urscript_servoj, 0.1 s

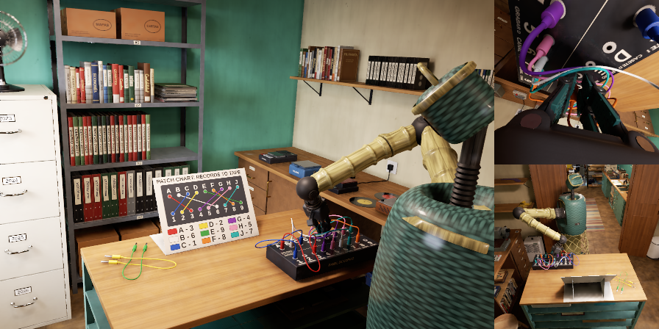R joints 131 52 37 123 -96 -93 152, 599 -413 932, -3 -57 -82, 100 -2 -2, 13. Torso joints 598. Camera -149 907 1575, 64 -72 -26, -74 -67 5
servoj([2.2821, 0.9145, 0.6384, 2.1536, -1.6698, -1.6189, 2.6462])
rq_move(226)
set_torso([0.598])

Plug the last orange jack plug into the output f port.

servoj([2.2825, 0.9273, 0.6359, 2.1416, -1.6830, -1.6211, 2.6263])
rq_move(255)
